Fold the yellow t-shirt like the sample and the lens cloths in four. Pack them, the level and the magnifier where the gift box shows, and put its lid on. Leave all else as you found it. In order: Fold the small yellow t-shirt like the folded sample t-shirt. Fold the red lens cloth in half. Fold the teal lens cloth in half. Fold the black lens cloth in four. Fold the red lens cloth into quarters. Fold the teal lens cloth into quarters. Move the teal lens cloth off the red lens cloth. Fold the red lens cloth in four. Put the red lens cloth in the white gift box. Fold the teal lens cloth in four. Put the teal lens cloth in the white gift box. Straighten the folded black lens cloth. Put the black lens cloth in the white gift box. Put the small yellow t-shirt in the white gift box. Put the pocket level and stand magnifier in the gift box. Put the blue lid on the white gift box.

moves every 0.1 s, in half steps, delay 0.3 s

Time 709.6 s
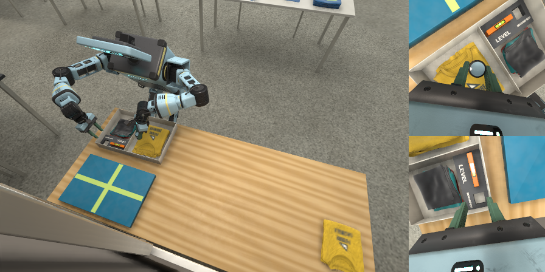C557 R330756421526596491471499404051e278706495 L389755416463591482455500590035e483699443

R425492523504502511510 L418506508
R425494523504500513500 L418508506498498501500
R428496524504500513510e480490528 L418510506
R428494524504502511500e481490525 L418508508
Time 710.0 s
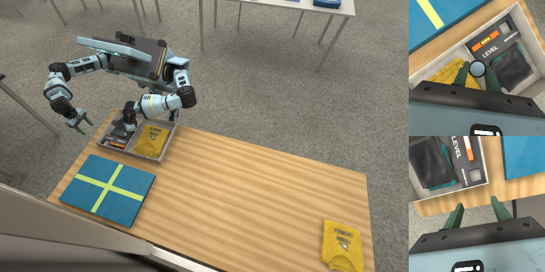C557 R315753426519598493470499405062e273705500 L374756417463591482455500589035e470697439

R428494524504502511509e482490527 L418508508
R432496523503502509500 L422516505
R437496521503500508508 L425526502e425518502
R445498518 L432540497e430522504
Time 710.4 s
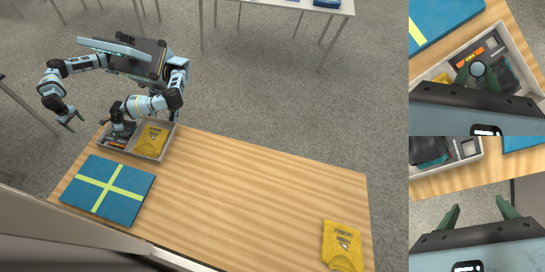C557 R297751432509600497469500405089e267702508 L353758419463591481455500589035e447698436

R454500515 L441548494
R471500508 L458546493
R486500502 L476538491
L492522494
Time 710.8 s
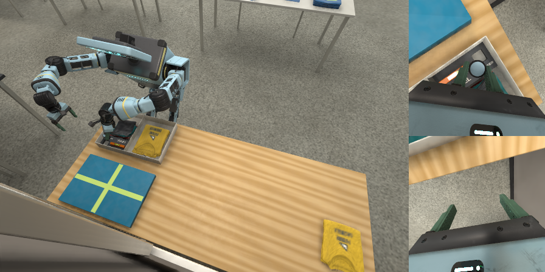C557 R285751436505600498469500405099e264703512 L339764420463591481455500589035e435701437

hold
hold
hold
R500500500 L500504500
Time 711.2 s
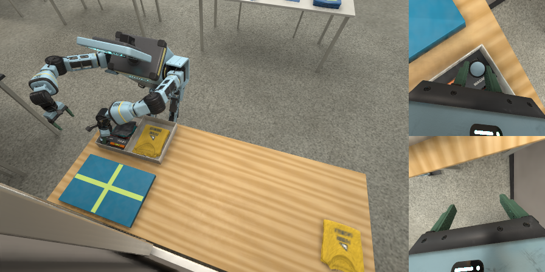C557 R281751437505600498469500405099e262703514 L332772418463591481454500589035e428707437

L502508499
L502510499
L502506499
L500506500
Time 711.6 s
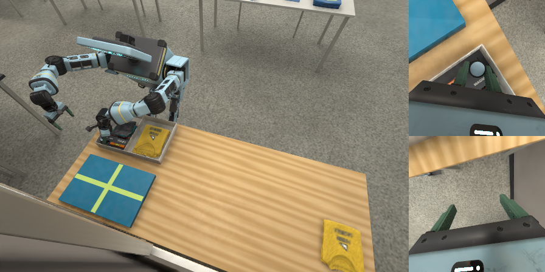C557 R281751437505600498469500405099e262703514 L332772418463591481455500589035e428707437

L500506500
L500508500
L501506502
L501504502
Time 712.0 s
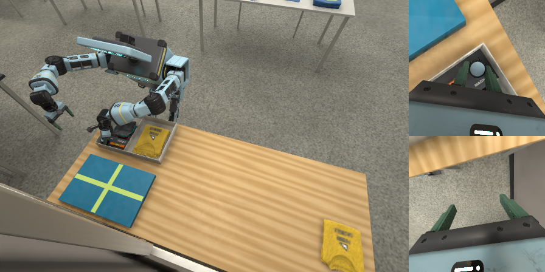C557 R281751437505600498469500405099e262703514 L333774418463591481455500589035e428708437

hold
hold
hold
L500504500
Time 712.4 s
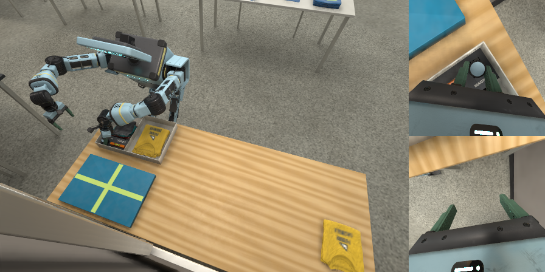C557 R281751437505600498469500405099e262703514 L333775418463591481455500589035e428708437

L500508500
L500510500
L500508500
hold
hold
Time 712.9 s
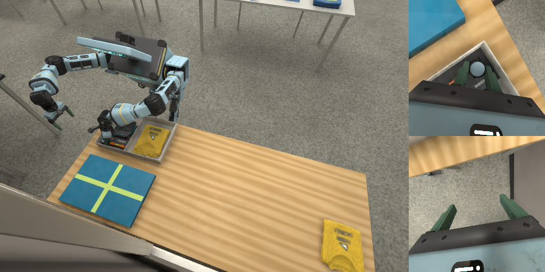C557 R281751437505600498469500405099e262703514 L333777418463591481455500589035e428709437

L500502500500500500514
L500502500500502500505
hold
hold
hold
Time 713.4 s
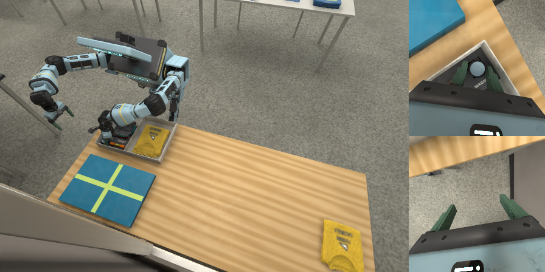C557 R281751437505600498469500405099e262703514 L333777418462591481455500589047e428709437

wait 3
L500496500
L500490500e499488503
L505482503
L508476506
L515470506
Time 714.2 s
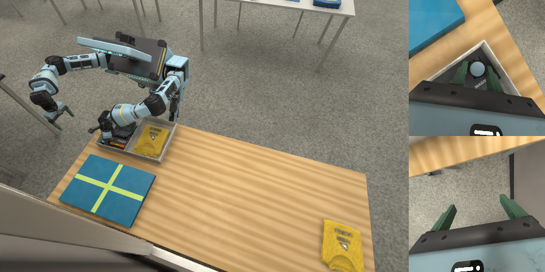C557 R281751437505600498469500405099e262703514 L333777418462591481455500589040e428710437

L519460506
L525452506500498500505
L533448504
L530458501e532472502
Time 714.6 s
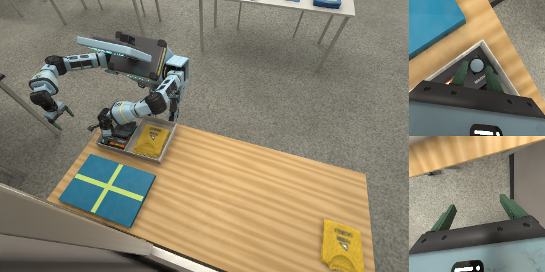C557 R281751437505600498469500405099e262703514 L335771419462591481455500589040e432704437

L515478499502502499497e513484502
hold
hold
hold
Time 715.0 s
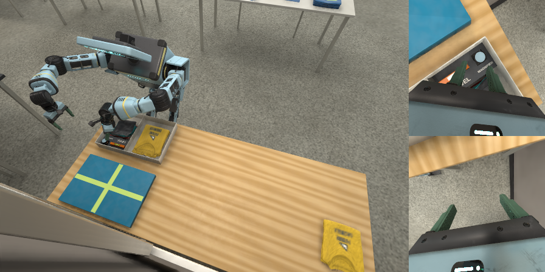C557 R281751437505600498469500405099e262703514 L341762420462590480454500589045e437700437

hold
hold
L515496495501506497504
L533492491502512493511
L552486485501520491500
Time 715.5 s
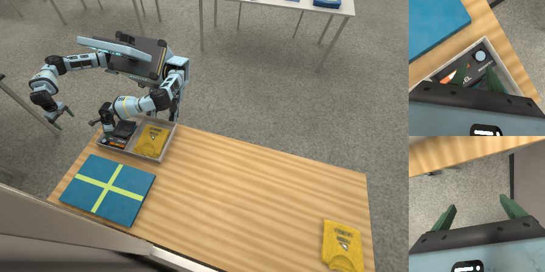C557 R281751437505600498469500405099e262703514 L341761420462591481455500589042e438699437

L565482481503528489506
L571480479504530486500
L572480476506530485508e542496501
L570480477506530485500
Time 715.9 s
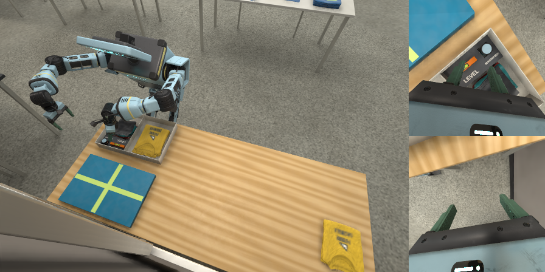C557 R281751437505600498469500405099e262703514 L350759417465593486466501594058e443699436

L572480476504530486507
L578486474502526487500
L582494469500522487507
L582496469498522488500e544498506
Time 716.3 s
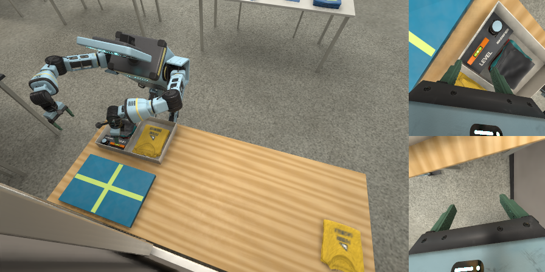C557 R281751437505600498469500405099e262703514 L367754412475597498492500600074e455700436

L584496468498522488507e542498507
L584494468498522488500e540500508
L584496468498522488508e539500508
L584496468498522488500e537500509
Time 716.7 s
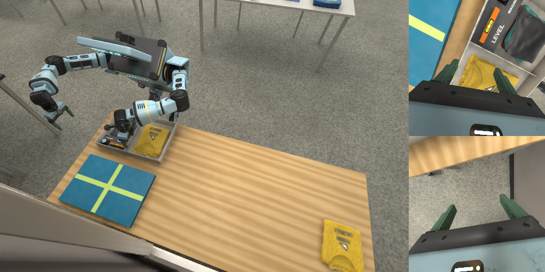C557 R281751437505600498469500405099e262703514 L386752405483599500509501600088e465700437

L580496469501520489503e532502508
L566496476499516490500
L547496482497512492500
L524498490
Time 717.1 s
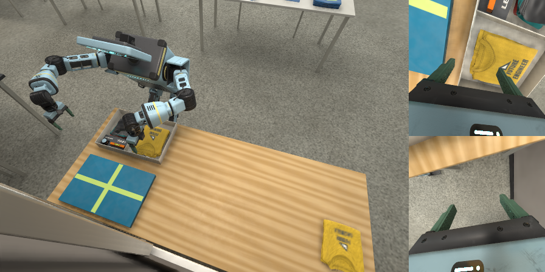C557 R281751437505600498469500405099e262703514 L402751399490600501524501597099e472701438

L507500496501502497500
hold
L500500500500500500500
hold
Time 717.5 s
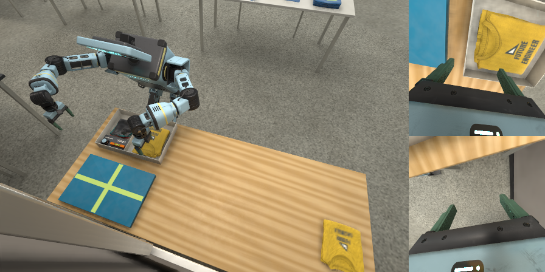C557 R281751437505600498469500405099e262703514 L410751395495600501531500595099e476701439

hold
L498500501 B501504500
B503511500
B505518500
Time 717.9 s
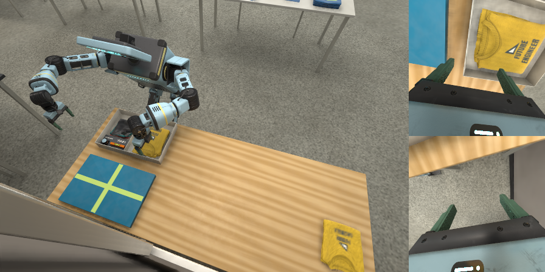C557 R281751437505600498469500405099e262703514 L410751395495600501531500595099e476701439

B506524500
B507529500
B508532500
B509533500
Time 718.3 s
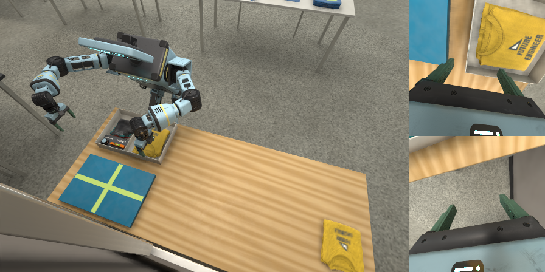C557 R287751433505600498469500405099e269703510 L416751391495600501531500595099e482701435

B509531500
B507527500
B506523500
B504517499
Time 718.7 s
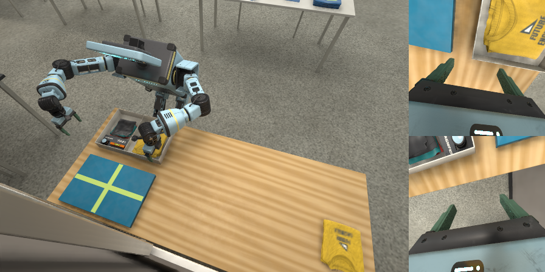C557 R299751425505600498469500405099e281703502 L429751383495600501531500595099e494701427

B503510499
B504504500
B513503501
B528507500
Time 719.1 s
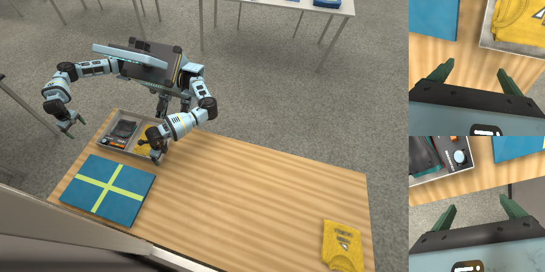C557 R306751421504600498469500405099e287703498 L435751379495600502531500595099e500701423

B541511500
B547514500
B544513501
B532510500
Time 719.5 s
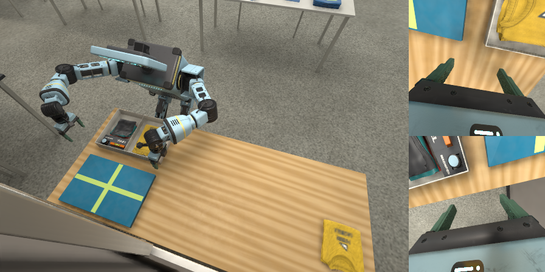C557 R305750410505600498469499405099e287703487 L434750368495600501531501595099e500701412

B516505500
hold
hold
hold
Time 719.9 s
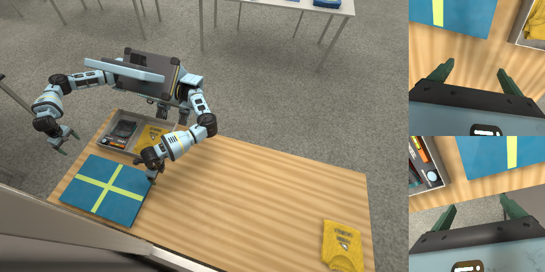C557 R304751394505600499469500405099e286703472 L434751352495600502531500595099e499701398

hold
hold
hold
hold
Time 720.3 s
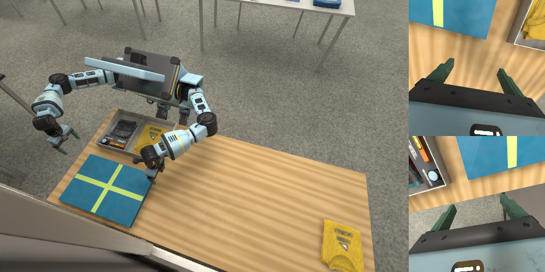C557 R305750395505600498469500405099e286703472 L434751353495600501531500595099e499701397

R496506489 L494506487
R493514473 L485512473
R487524456 L476520459
R484528444 L471524451
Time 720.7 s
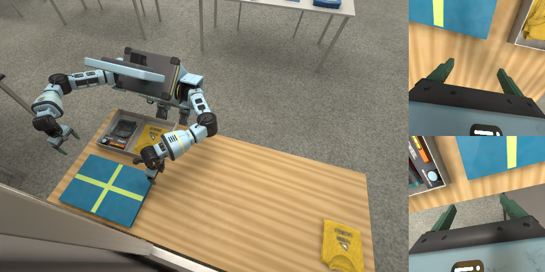C557 R304751395505600498469500405099e286703472 L434751353495600501531500595099e499701397

R483530442 L469526445
R483532442 L469528445
R486536446 L471532451
R490542451 L473540456
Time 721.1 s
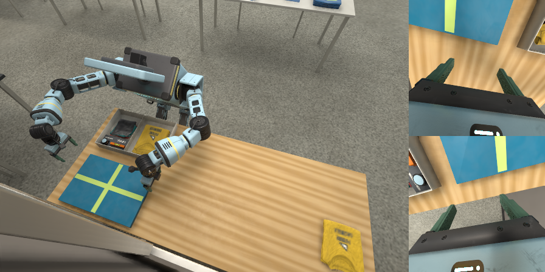C557 R302756385505600499469500405099e291706464 L428755343495600502531500595099e491704394

R496550461 L478550465e448526494
R500560468 L481558475e454528494
R503564478 L484562484e470532497
R504564486 L489564493
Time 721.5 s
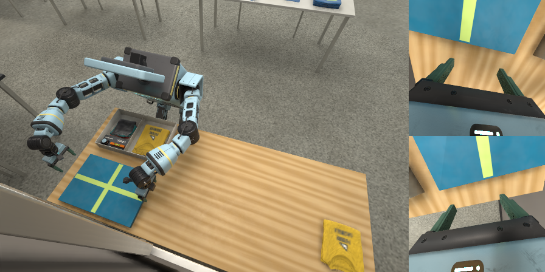C557 R299764374505600499469500405099e300711453 L422763333495600502531500595099e476710391

R503552491 L492552496500500500500
R504538494 L496540499
R501518497 L497520499
hold
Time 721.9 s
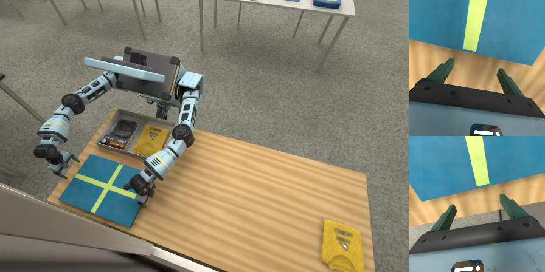C557 R300778369505600499469500405099e305719447 L419776330495600502531500595099e469717390

hold
hold
R505504503 L496504499
R509508503 L491508499500502500500
R511508501 L489508499
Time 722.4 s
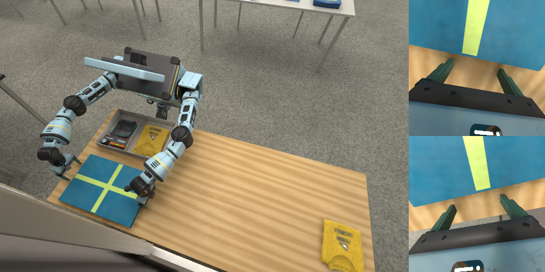C557 R300782369505600498469500405099e306722446 L419780330495600502531500595099e467720390

R511506496 L490504501
R515502495e506494498 L489502504
R513502496 L489502504
R509500497 L491500503
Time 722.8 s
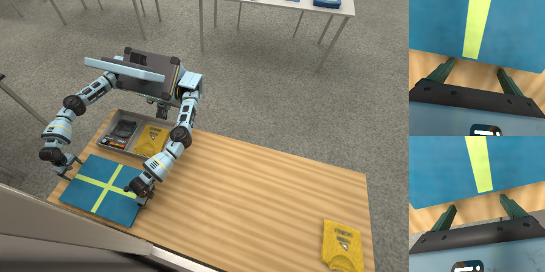C557 R302783369505600498469500405099e306722447 L417781329495600502532500595099e465721391

R506500498 L492500503
R506500498 L492500503
R508500497 L492500503
R508500497499500498500
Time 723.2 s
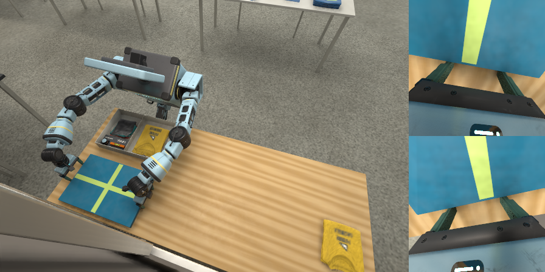C557 R304783368505600498469500405099e307721446 L415782330495600502532500595099e464721391

hold
hold
R508492497 L492492503
R508482497 L492482503
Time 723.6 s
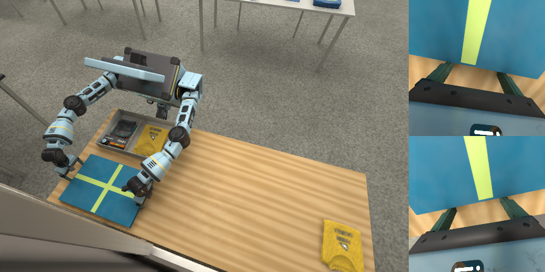C557 R304783368504600498469500405099e307721446 L415782330496600501531500595099e463721391

R508470499 L493470504
R508462499 L496464506
R509458501 L496460506
R507460502 L496460506
R499462504 L501460504e503472501
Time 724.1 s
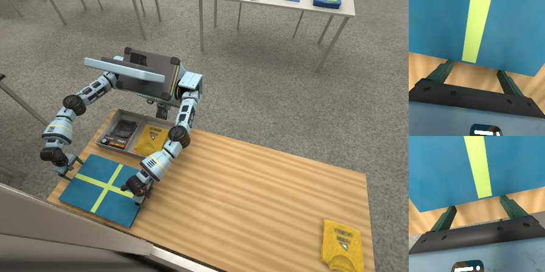C557 R304780368504600498469500405099e306720446 L415778330496600501531500595099e464720391

R502462506 L501460504
R504464511 L503464509
R506468517e482476516 L508468516
R507470521e478476522 L509470522
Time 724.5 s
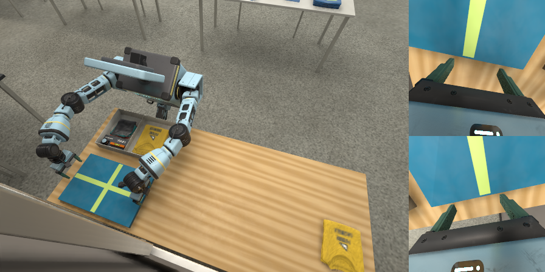C557 R305771369505600498469500405099e306716447 L414770331495600502532500595099e465715391

R508472525e478480522 L508472525
R505478522e482484516 L504478520
R503486516 L504486513
R503492508 L503494508
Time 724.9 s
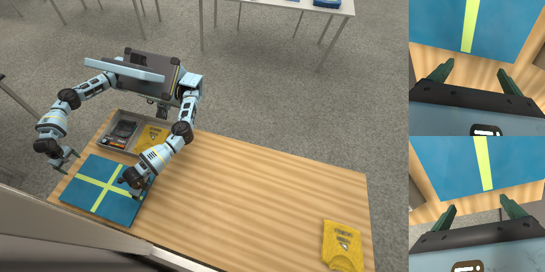C557 R306764372505600498469499405099e302711451 L415762335495600502532500595099e470710391

hold
L500500500
hold
R498502501
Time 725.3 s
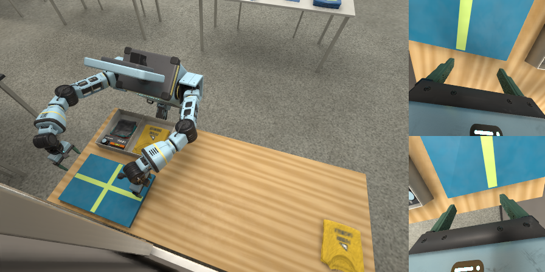C557 R307760376505600498469500405099e299708454 L416759338495600502532500595099e474707392

R494510496 L502510493
R488520489 L503520484
R479534482 L504534473
R473544477 L505544469
R479550480 L502550474
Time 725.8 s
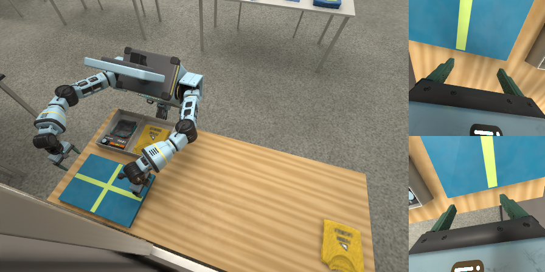C557 R307761375505600498469500405099e299709454 L417760338495600502532500595099e473708391

R488552483 L498554480
R493556485 L495556485
R498556486 L494554489
R503546491 L494546494
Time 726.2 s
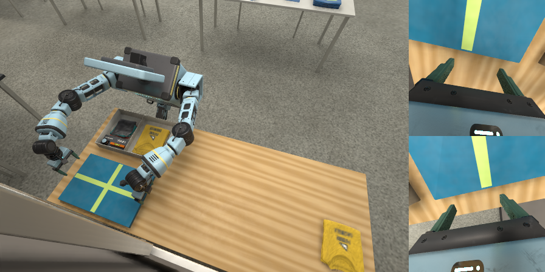C557 R302771371505600498469500405099e304716448 L417770331495600502532500595099e467716391

R506532494 L493532498
R503514497 L494516502
R502504499
hold
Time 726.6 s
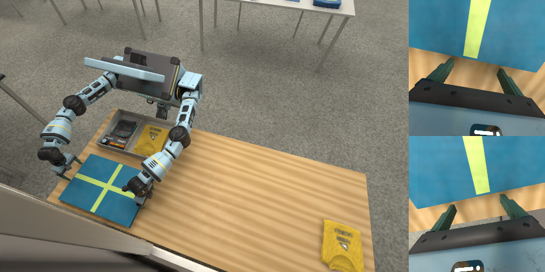C557 R302782368505600498469500405099e307722446 L416781329495600502532500595099e463722391

hold
R504500499 L496500501
R508500497 L492500503
R509500497 L491500503
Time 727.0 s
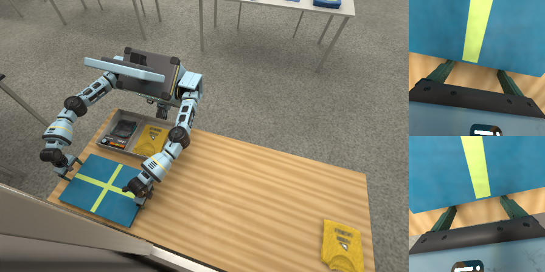C557 R302783368505600498469500405099e307723446 L415782329495600502532500595099e463722391

R508500497 L492500503
R508500497 L492500503
R509500497 L491500503
hold
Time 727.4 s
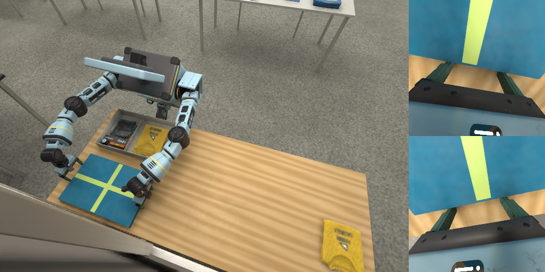C557 R303783368505600498469500405099e307723445 L414782330495600502532500595099e462722391

hold
hold
hold
R509498497
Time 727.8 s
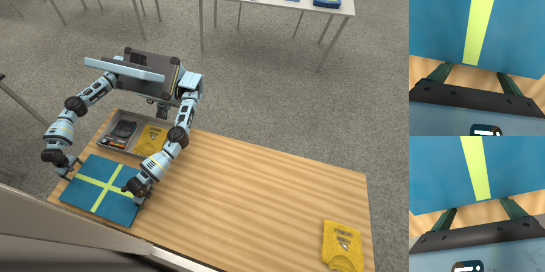C557 R304784368504600498469500405099e308723445 L414782330496600501531500595099e462722391

R509496497 L491498503
L491496503
R510494499 L491494505
R510494499e500488500 L491494505
R509494497e503490497
L491496503e496492501
